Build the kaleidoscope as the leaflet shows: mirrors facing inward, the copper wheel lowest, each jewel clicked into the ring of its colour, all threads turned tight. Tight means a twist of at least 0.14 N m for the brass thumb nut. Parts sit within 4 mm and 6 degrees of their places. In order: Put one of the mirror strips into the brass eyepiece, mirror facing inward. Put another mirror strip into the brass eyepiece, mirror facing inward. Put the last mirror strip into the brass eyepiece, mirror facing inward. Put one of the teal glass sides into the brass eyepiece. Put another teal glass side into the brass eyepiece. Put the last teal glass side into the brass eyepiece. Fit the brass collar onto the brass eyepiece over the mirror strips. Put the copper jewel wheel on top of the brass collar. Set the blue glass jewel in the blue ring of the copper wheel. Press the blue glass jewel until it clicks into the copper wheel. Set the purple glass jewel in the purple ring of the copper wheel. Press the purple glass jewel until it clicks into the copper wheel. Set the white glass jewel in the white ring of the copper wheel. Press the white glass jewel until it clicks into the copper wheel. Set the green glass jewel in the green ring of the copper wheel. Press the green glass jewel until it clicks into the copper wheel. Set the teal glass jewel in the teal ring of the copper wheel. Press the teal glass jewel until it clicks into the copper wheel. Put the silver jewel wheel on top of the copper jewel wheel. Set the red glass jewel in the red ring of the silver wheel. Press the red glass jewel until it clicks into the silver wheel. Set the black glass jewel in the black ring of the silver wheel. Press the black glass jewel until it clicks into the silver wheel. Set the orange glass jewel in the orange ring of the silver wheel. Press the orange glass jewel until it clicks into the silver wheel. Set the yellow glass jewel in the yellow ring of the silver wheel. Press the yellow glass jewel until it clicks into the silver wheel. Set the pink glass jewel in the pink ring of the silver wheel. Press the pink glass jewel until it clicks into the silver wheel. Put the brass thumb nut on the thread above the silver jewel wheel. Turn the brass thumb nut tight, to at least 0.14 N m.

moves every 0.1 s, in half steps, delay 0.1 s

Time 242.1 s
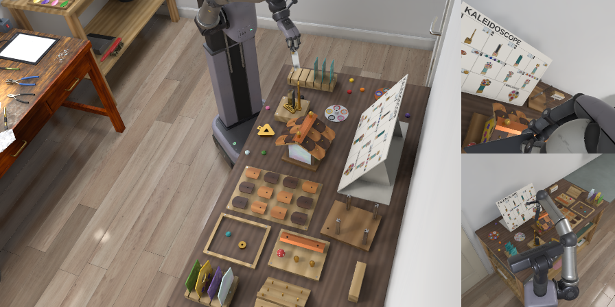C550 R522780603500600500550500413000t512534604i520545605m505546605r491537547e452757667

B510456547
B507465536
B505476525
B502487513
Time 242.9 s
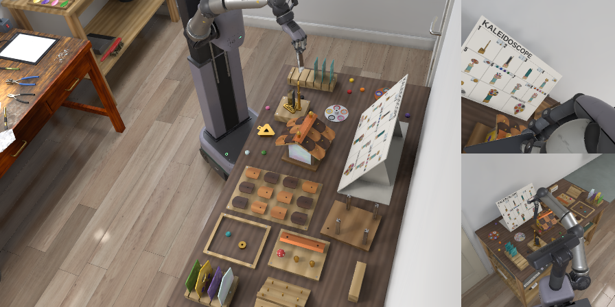C550 R526779601500600500561500421000t512534604i520545605m505546605r491537547e447757652

hold
hold
hold
R498502504500498500500
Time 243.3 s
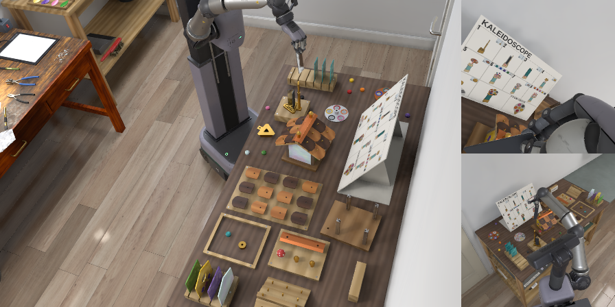C550 R526780600500600500561500421000t512534604i520545605m505546605r491537547e447757651

R488518501499490502500
R474538500497478501500
R458564497495456502500
R444584497493438501500
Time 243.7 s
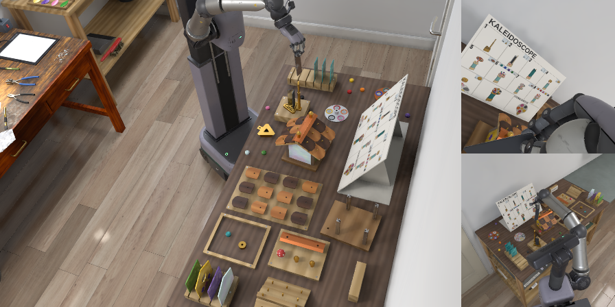C550 R523785600499600499570500429000t512534604i520545605m505546605r491537547e440755649

R441594500492424503500
R442594503490418502500
R453592508489414500500
R463590514490414498500
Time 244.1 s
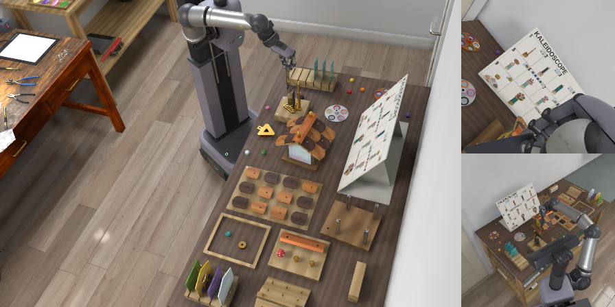C550 R513801600500600493595498468000t512534604i520545605m505546605r491537547e422761638

R480590526490414498500t501511497e450580430
R495590537490416498500
R507590544491416496500
R515588550492418494500
